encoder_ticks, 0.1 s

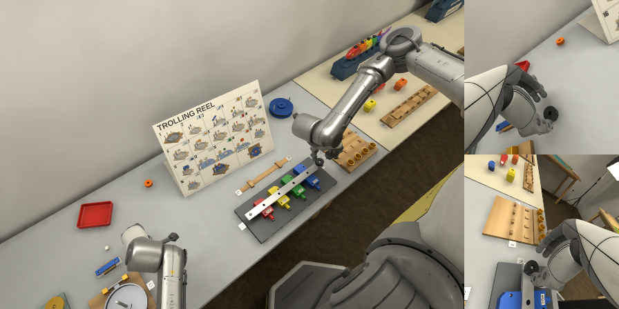R joints 71 42 -99 123 84 -99 -147, 435 -198 107, 0 0 -100, -42 -91 0, 39, tips 14 23 134, 26 79 135, 7 79 136, -11 44 71. L joints 4 58 -30 103 26 -47 47, 559 470 46, 0 0 -100, -100 -9 0, 44, tips 14 -21 134, 26 -81 136, 7 -81 135, -11 -44 71. Torso joints 864. Base. Camera 157 421 952, 47 -35 -81, -60 -80 -1
2855,2528,920,3444,2999,918,377,39,14,23,134,26,79,135,7,79,136,-11,44,71,2097,2709,1710,3215,2339,1512,2581,44,14,-21,134,26,-81,136,7,-81,135,-11,-44,71,864,0,0,2048

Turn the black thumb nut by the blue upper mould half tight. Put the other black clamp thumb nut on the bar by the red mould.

2851,2525,917,3438,2993,920,376,39,14,23,134,26,79,135,7,79,136,-11,44,71,2096,2705,1709,3209,2336,1516,2579,44,14,-20,134,26,-81,136,7,-81,135,-11,-43,71,864,0,0,2048
